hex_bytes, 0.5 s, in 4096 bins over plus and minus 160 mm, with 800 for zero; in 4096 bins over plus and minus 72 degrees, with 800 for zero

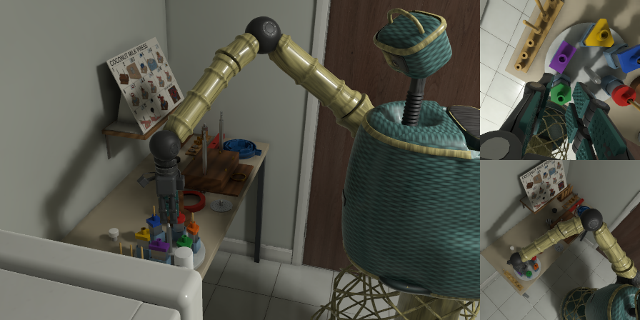R -196 794 1164, 1 100 -2, 1 2 100, 28. Camera 1005, 1 46 89, 100 -2 0

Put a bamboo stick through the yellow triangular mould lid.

AB049092A81C807801BFF
